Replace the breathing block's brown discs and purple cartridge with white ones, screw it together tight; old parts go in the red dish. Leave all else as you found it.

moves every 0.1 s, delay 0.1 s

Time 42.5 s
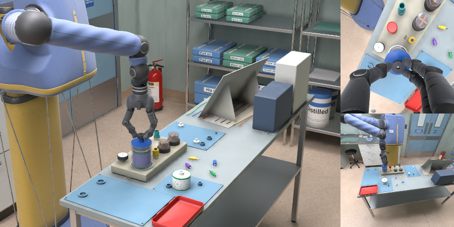C523 R472733744500600500600500502023t500477676i515522678m485522678e389611686

R500498500500450500500t500522491i500484494m500483494e500492502
R501498501500450499500t500525489i500481493m500481493
R501498501500450499500t500526488i500480492m500479492e500492502
R501498501500450500500m500480492
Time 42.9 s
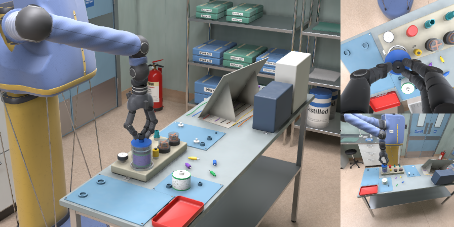C523 R472733743500600500575500566021t500477676i515521677m485521678e390608687

R501498501500451500500e501501500
R501498501500453500500
R501498502500453500500
R501498502500452499500e500494502
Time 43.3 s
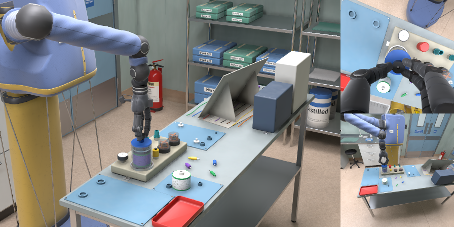C523 R472733743500600500515500599021t500478676i515521677m485521678e390606688

R501498502500451499500
R501497502500450500500
R501498503500450500500e503493503
R501498503500450500500
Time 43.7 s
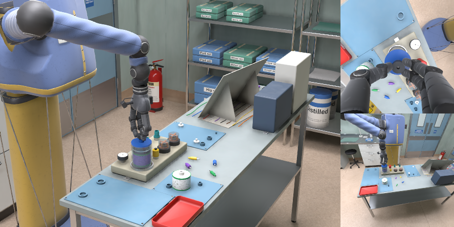C523 R473733743500600499447500585021t500478676i515521677m485521678e391603689

R500497503500450499500e502491504
R500498503500450499500
R500498503500450500500
R499497503500450500500e502492504
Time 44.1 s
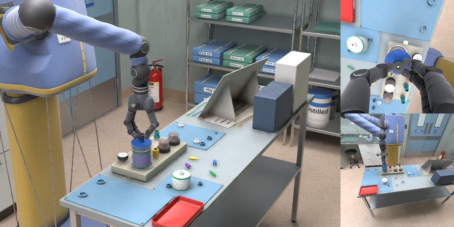C523 R473733744500600499404500529021t500478676i515521677m485521678e393599691

R499498503500450500500
R499498503500450500500e502492504
R499497503501450500500
R498498503501450500500e501491504
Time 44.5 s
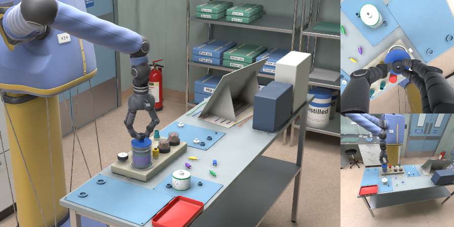C523 R473733744500600499409499459021t500478676i515521677m485521678e394595693

R498498503500450499500
R498498503500450499500e500489504
R498497502500450500500
R498498502500450500500
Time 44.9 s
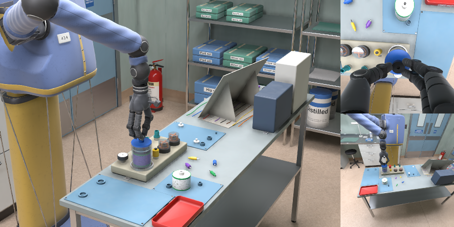C523 R473733744500600499459499409021t500478676i515521677m485521678e395591695

R498498502501450500500e501492504
R498497501501450500500
R498497501500452500500
R498498501500468500500
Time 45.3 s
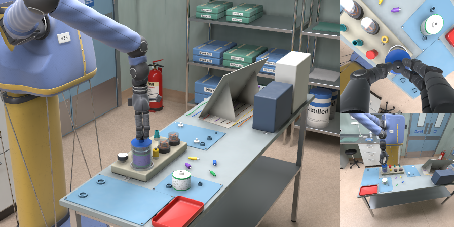C523 R472733744500600500529500404021t500478676i515521677m485521678e396586697

R499498501500487500500
hold
hold
R499498501500501500500t500515494i500489496m500488496
R499498501500503501500t500501500i500499500m500499500e497510494
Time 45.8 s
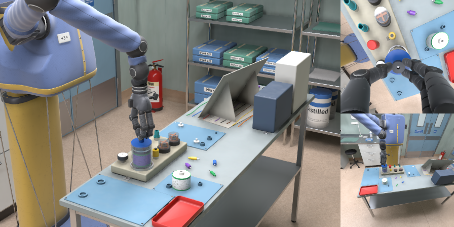C523 R472733744500600499555499416021t500478676i515521677m485521678e396585698

R499498501500503501500t500499500i500501500m500501500e497516492
R499498501500504500500t500497500i500502500m500502500e495515491
Rt500497500i500503500m500503500e495513492
R499499502500506500500t500497500i500503500m500503500e496518491
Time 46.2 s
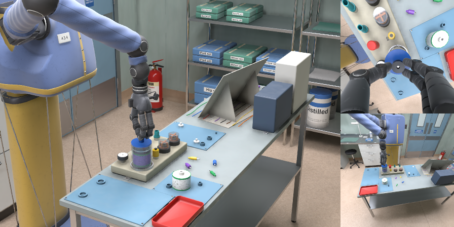C523 R472733744500600500551500414026t500475676i515523678m485523678e394589695

R500499503500522500500i500503500e495523489
R501499502500539500500
R501499501499548500500m500502500
R501498501499550501500t500499500i500501500
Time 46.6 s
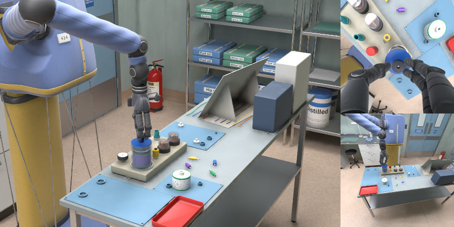C523 R472733744500600500524500403032t500472676i515527678m485526678e392596692

R501498502500550500500i500501500e498511496
R500499502500549500500t500499500m500501500
R501499501499549500500t500499500
R501499501499550500500e499510496
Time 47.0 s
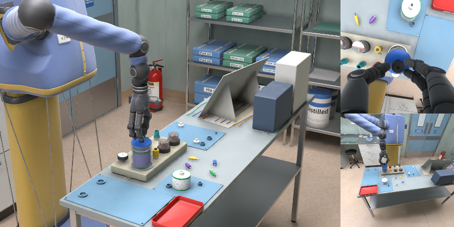C523 R473733744500600500454500411034t500471676i515528678m485528678e392600690

R501499501500550500500
R500498501500549500500
R499499500500549500500e498511497
R500498500499549500500
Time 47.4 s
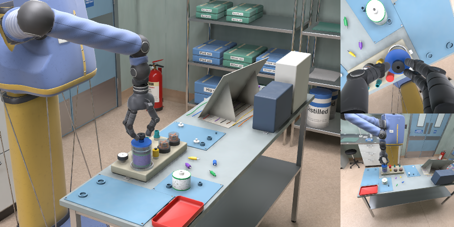C523 R473733744500600500407500463035t500471676i515528678m485528678e391604688

R500498501499549500500e499506498
R500499501500548500500e500502500
R499499501500548500500
R499498500500549500500e496505497
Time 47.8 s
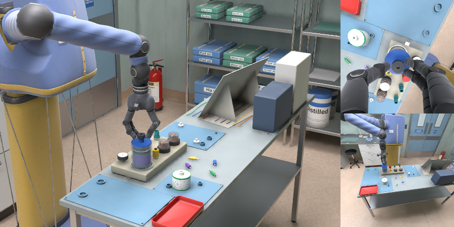C523 R473733744500600499405500531035t500471676i515528678m485528678e391606688

R499498500500550500500
R499498501500549501500
R498499502500549501500e500510498
R499499502499549500500
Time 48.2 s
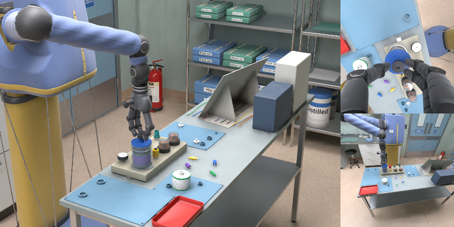C523 R473733743500600500448500586035t500471676i515528678m485528678e390608687

R499499501499550500500
R498499501500550500500e496508497
R498499502500550500500
R499498502500549500500
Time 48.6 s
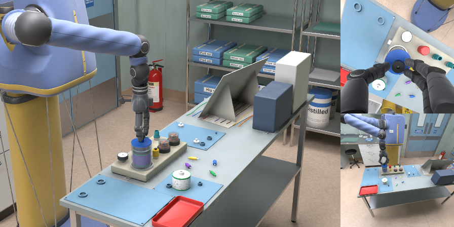C523 R472733743500600499517501598035t500471676i515528678m485528678e389611686

R499499502500549500500e497509497
R499498502500549500500
R499499503499550501500
R499499503500550501500e499508498
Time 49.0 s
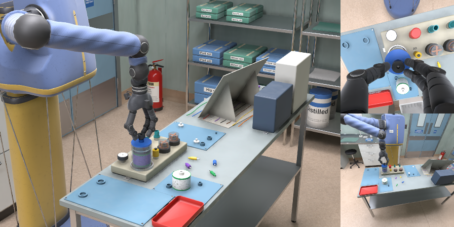C523 R472733743500600500577500563035t500471676i515528678m485528678e388614685

R500499503500550500500
R499498502499546500500
R499499502499529500500
R500499502500512500500
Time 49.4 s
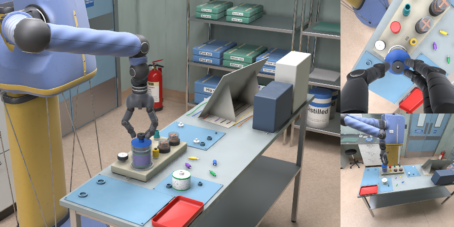C523 R472733744500600499600500499035t500471676i515528678m485528678e388617684

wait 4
R500498502
hold
hold
hold
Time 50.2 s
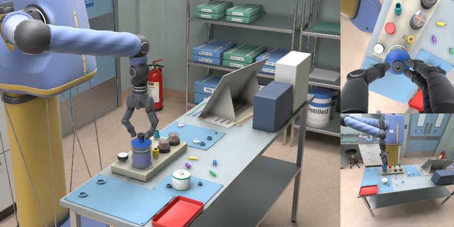C523 R472733744500600500599500488035t500471676i515528678m485528678e388618684

R500499502500498500500t500504500i500496500m500495500e500494501
R500499502500497500500e499489501
R500498502500497500500t500504500i500496500m500495500e500489502
R499498501500497500500t500504500i500496500m500495500e500492502
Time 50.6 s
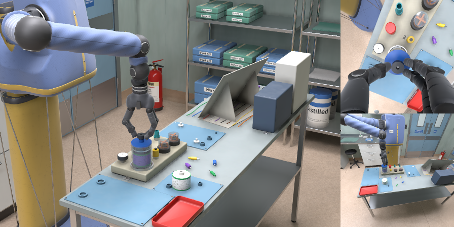C523 R472733744500600500600500491028t500474676i515525678m485524678e389615685

R499498501500497500500t500499500i500496500m500495500e499494501
R499498501500497500500t500499500i500496500m500499500
R499499501500497500500t500501500i500501500m500498499
R499499502500494500500t500512497i500493498m500490497
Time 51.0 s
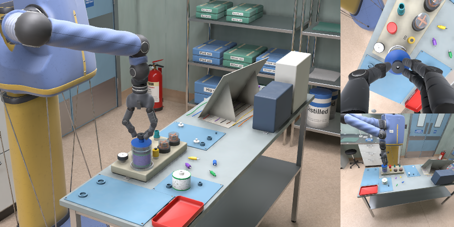C523 R472733744500600500600500495027t500473677i515522678m485523679e389612686

R499499501500478500500t500522492i500485495m500483494
R500498501500462500500i500484495m500483494e499496500
R500498501500453499500t500521491i500484494m500481493
R500498501500451499500t500523490i500482493m500479492e500493502
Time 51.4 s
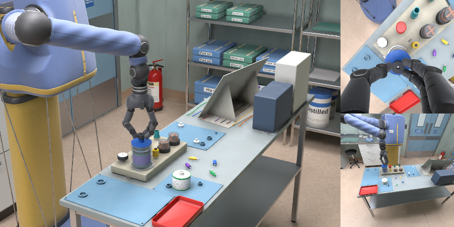C523 R472733744500600500595500532022t500477676i515520678m485522678e389611686

R500498501500450500500t500527488i500480492m500477491
R501498501500450500500t500527487m500476490
R501498501500450500500i500479492e501493502
R501498501500451500500i500480492
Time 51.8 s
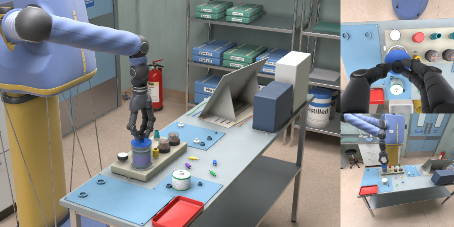C523 R472733743500600500550500586021t500477676i515520677m485521678e390608687

R501498502500451500500
R501498502500451500500
R501498502500452499500
R501498502500452499500
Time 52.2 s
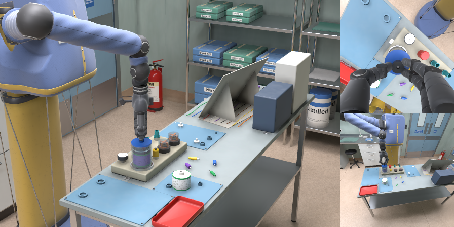C523 R472733743499600499482500598021t500477676i515520677m485521678e391606688

R501498502500451500500
R501498503500451500500
R501498503500450500500e502493503
R501497503500449499500
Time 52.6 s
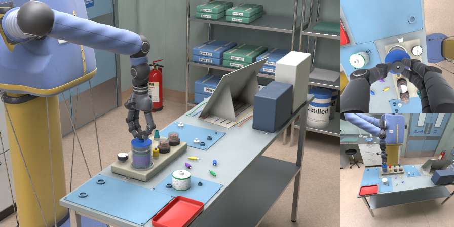C523 R473733743500600499423500564021t500477676i515520677m485521678e391604689

R500497504500448499500e502492504
R500498504500448500500e503491504
R500498504500448500500e503491504
R500497504501448500500e501492503
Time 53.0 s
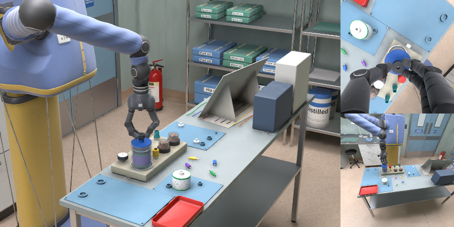C523 R473733744499600499400499495021t500477676i515520677m485521678e393600691

R499498503501449499500e499491503
R499498503500449499500
R499497503500448500500
R499498503500448500500
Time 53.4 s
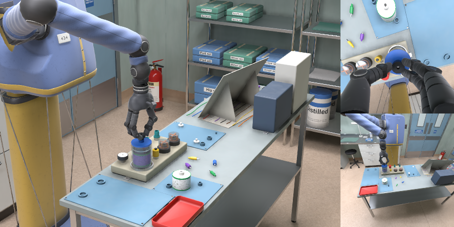C523 R473733744500600499430499429021t500478676i515520677m485521678e394595693

R498498503501448500500e500492503
R498497503501448500500
R498498502500448500500
R498498502500449500500e501491504
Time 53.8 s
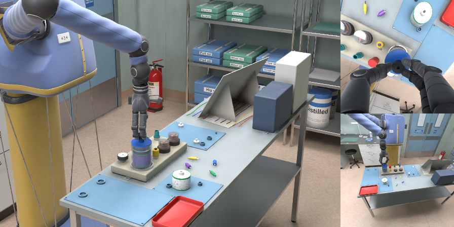C523 R473733744500600499497499400021t500478676i515520677m485521678e395591695

R498497502501449500500
R498498502501463500500
R499498502500483500500
R499498502500496500500
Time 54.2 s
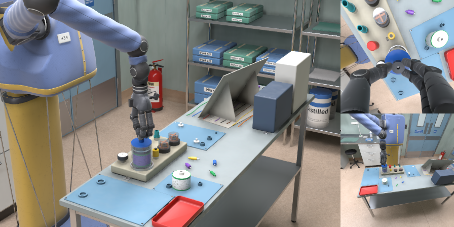C523 R472733744500600499554499416021t500478676i515520677m485521678e395588696

hold
Rt500524490i500481493m500478492
R499498502500502500500t500511496i500491497m500490497
R499498502500503500500t500499500i500501500m500501500e497508495
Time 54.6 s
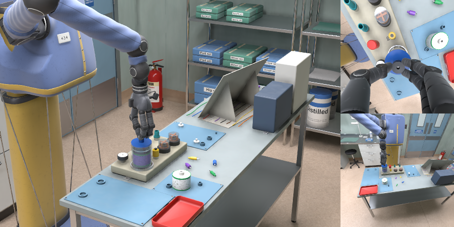C523 R472733744500600499555499416021t500477676i515520678m485521678e395587697

R499498502500504500500t500498500i500502500m500502500e495513492
R499498502500504500500t500497500i500502500m500502500e495516491
R499498501500504500500t500497500i500503500m500503500e497512494
R499499501500504501500t500495500i500505500m500504499
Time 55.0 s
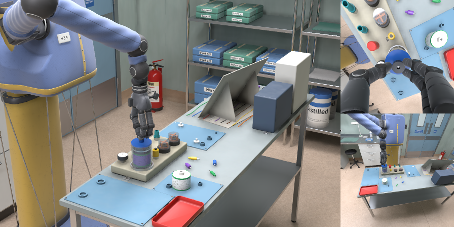C523 R472732745500600499551499414027t500475676i515523678m485525679e394591695

R500499502500517500500t500497500i500506500m500504499
R501499502500535500500
R500499501500547500500t500499500i500502500m500501500e496511494
R500499501500550500500
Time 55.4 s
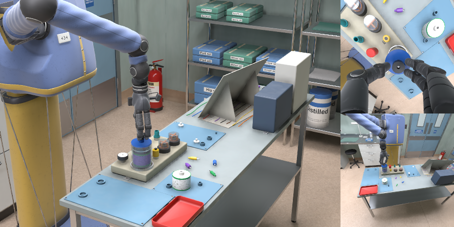C523 R472732745500600499519499402035t500471676i515529678m485529678e393594693

R501498502499550500500i500499500
R501498502499550500500
R501499502500550500500e497510495
R500499500500551500500
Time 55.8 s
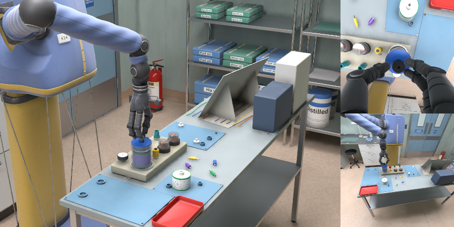C523 R473732745500600499450499413036t500470676i515528678m485528678e393598691

R501498500499551500500
R500499501499550500500e499512496
R500499501500550500500
R500498501500550500500e497510496
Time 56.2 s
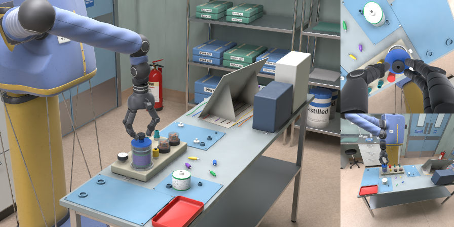C523 R473733744500600499405500469036t500470676i515528678m485528678e392602690

R500499500500550500500
R500499501500550500500e497510496
R499499500500548500500
R499498501499547501500e500502499
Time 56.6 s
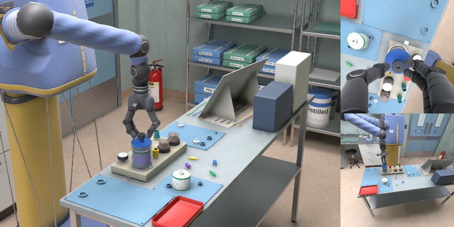C523 R473733744500600500408500539036t500470676i515528678m485528678e391605688

R499498501499548501500e500499500
R499498501499549500500
R498499501500550500500e496509496
R498499501500551500500
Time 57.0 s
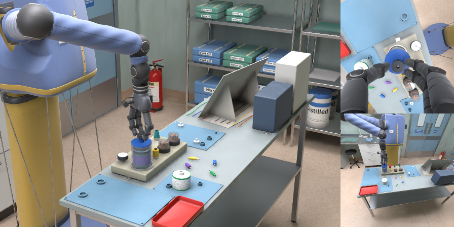C523 R473732744500600499454501589036t500470676i515528678m485528678e391606688

R499499501500551500500e498510497
R499500502499550500500
R499498502499550500500e497507497
R498498502500550500500
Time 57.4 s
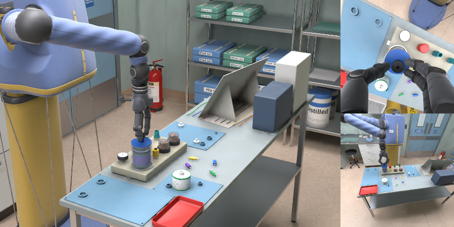C523 R472733743500600499525501597036t500470676i515528678m485528678e390610686

R499498502500550500500
R499499502500550500500e498510497
R499499502500551500500
R499498503500551500500e498507498
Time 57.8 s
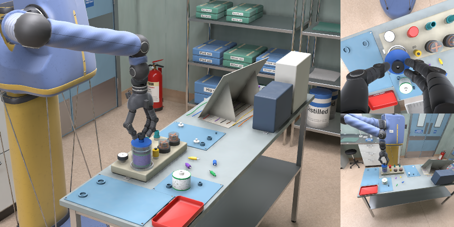C523 R472733744500600499583500556036t500470676i515528678m485528678e389613685

R499499503500548500500
R500499502500532500500
hold
hold
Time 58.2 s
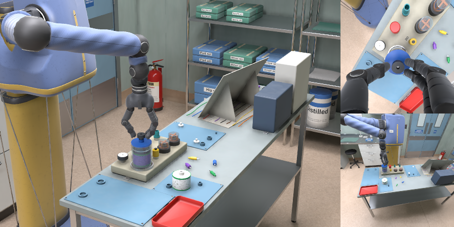C523 R472733744500600500600500503036t500470676i515528678m485528678e388615685

R499498502499500500500
hold
hold
R500499501500499500500t500502500i500497500m500497500e500496501
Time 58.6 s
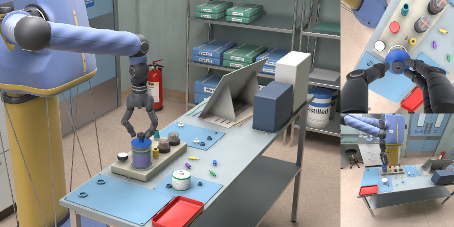C523 R472732744500600499600500503036t500470676i515528678m485528678e389615685

R500499501500497500500t500504500i500495500m500495500e500491502
R500498502500497500500e501489503
R499499502500497500500t500504500i500495500m500495500e500491502
R499498502500497500500t500504500i500495500m500495500e499494501
